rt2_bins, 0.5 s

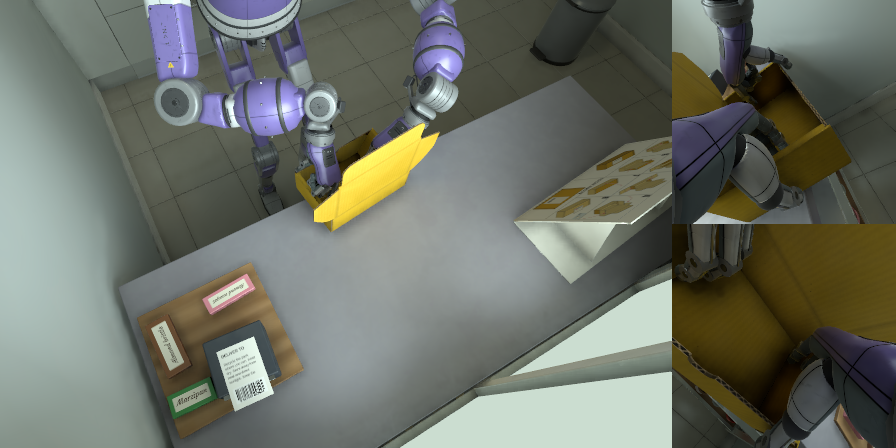R 462 -104 46, -17 -42 -89, 97 9 -22, 68, tips 16 -8 123, 15 105 123, 6 44 74, -11 40 66. L 466 88 30, 1 -6 -100, -12 99 -6, 45, tips 15 -17 125, 21 -77 126, 4 -77 126, -13 -77 122. Base. Camera 920 -320 935, -35 22 -91, 48 88 3

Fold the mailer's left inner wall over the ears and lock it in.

0 128 128 128 128 128 128 75 127 128 128 128 128 128 128 128 128 129 127 129 128 129 128 128 128 128 158 128 121 127 128 132 127 128 129 127 128 132 128 128 128 128
